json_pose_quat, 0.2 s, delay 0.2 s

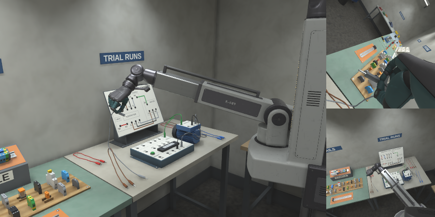R 738 233 325, 26 9 -96, 9 99 12, 0, tips 18 42 103, 20 54 103, 7 32 71, -8 29 65, -17 31 57. Base. Camera 34 1213 667, 41 -88 -26, -91 -42 -1
{"arm": {"position": [0.738, 0.233, 0.325], "rotation": [0.131, 0.054, 0.988, 0.053], "gripper": 0.000, "thumb": [0.018, 0.042, 0.103], "index": [0.020, 0.054, 0.103], "middle": [0.007, 0.032, 0.071], "ring": [-0.008, 0.029, 0.065], "little": [-0.017, 0.031, 0.057]}, "base": [0.000, 0.000, 0.000]}

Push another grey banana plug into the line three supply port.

{"arm": {"position": [0.754, 0.239, 0.416], "rotation": [0.190, 0.048, 0.978, 0.069], "thumb": [0.018, 0.046, 0.100], "index": [0.020, 0.050, 0.100], "ring": [-0.008, 0.030, 0.063]}}
